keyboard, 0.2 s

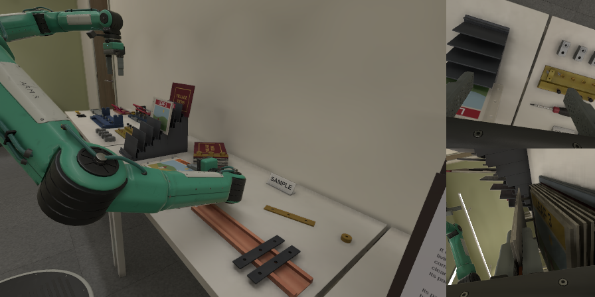R -90 319 741, -62 10 77, 6 99 -8, 5. L -483 31 1112, 0 100 0, -71 0 71, 110. Base. Camera 395, 2 31 95, 100 -6 0

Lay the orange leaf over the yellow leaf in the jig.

R> f6 x5
